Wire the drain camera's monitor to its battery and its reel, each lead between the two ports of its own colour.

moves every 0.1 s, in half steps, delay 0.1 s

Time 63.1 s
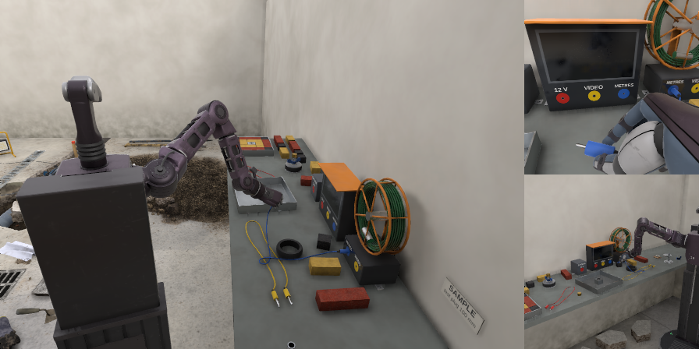C525 R526662527527576559592496462004t512527605i513549606m505538554r492536548l482535543e463573524

B539481441
B540480439
B534483447
B525487461
B513494479
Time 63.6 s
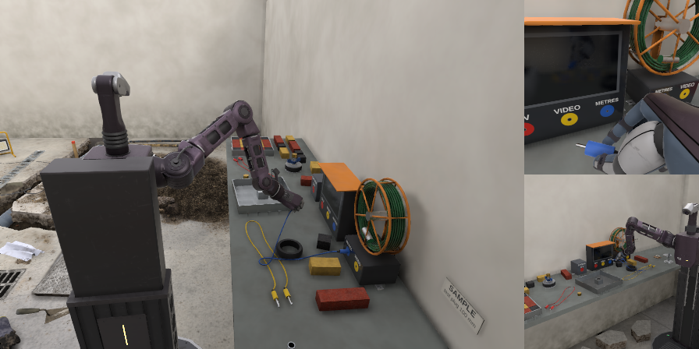C525 R547663523537577552583496445004t512527605i513549606m505538554r492536548l482535543e484573530

B508498488
B514498479
B527495461
B537492446
B542491440
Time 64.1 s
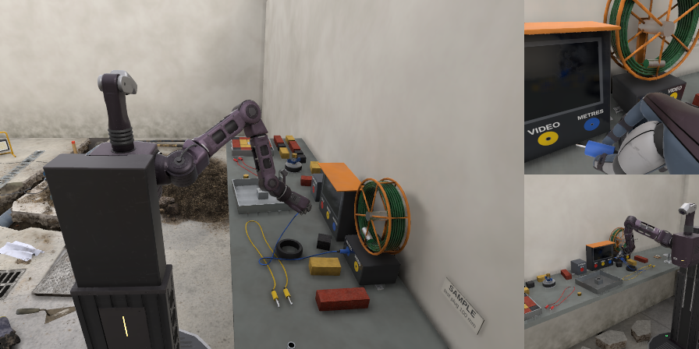C525 R555662516543577547577497436004t512527605i513549606m505538554r492536548l482535543e493574531

B541491441
B534493450
B523495466
B510498485
hold
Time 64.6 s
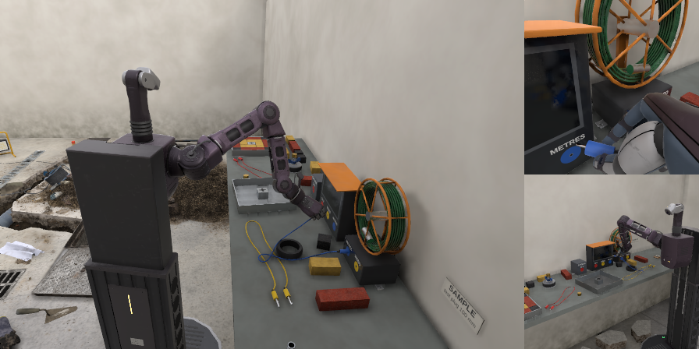C525 R565663509550577540566496425004t512527605i513549606m505538554r492536548l482535543e506573532

hold
hold
hold
hold
hold
